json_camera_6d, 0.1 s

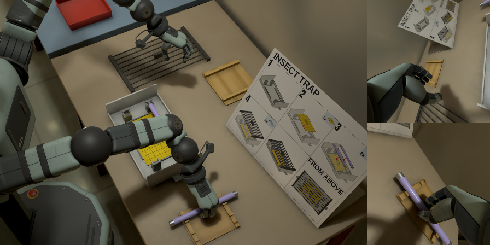R 65 236 1283, -1 59 81, 56 67 -49, 12, tips 13 24 105, 17 48 106, 3 48 105, -11 45 103. L -24 -200 1441, -1 58 81, -100 -6 4, 41, tips 12 -13 105, 18 -66 105, 3 -66 105, -11 -66 102. Base. Camera 1204, 0 -58 -81
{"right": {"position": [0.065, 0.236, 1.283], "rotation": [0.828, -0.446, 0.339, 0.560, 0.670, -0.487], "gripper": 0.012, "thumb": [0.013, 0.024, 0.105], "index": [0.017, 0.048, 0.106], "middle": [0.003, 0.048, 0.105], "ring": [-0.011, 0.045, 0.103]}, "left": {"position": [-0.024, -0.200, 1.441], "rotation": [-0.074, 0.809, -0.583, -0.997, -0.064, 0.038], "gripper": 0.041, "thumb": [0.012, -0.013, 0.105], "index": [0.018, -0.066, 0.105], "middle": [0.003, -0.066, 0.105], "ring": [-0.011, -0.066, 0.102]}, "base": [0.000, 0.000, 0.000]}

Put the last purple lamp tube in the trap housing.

{"right": {"position": [0.065, 0.236, 1.283], "rotation": [0.829, -0.446, 0.339, 0.560, 0.671, -0.487], "gripper": 0.000, "thumb": [0.014, 0.034, 0.103], "index": [0.017, 0.042, 0.104], "middle": [0.003, 0.046, 0.104], "ring": [-0.011, 0.042, 0.102]}, "left": {"position": [-0.024, -0.200, 1.441], "rotation": [-0.074, 0.809, -0.583, -0.997, -0.064, 0.038], "gripper": 0.041, "thumb": [0.013, -0.012, 0.105], "index": [0.018, -0.066, 0.105], "middle": [0.003, -0.066, 0.105], "ring": [-0.011, -0.066, 0.102]}, "base": [0.000, 0.000, 0.001]}
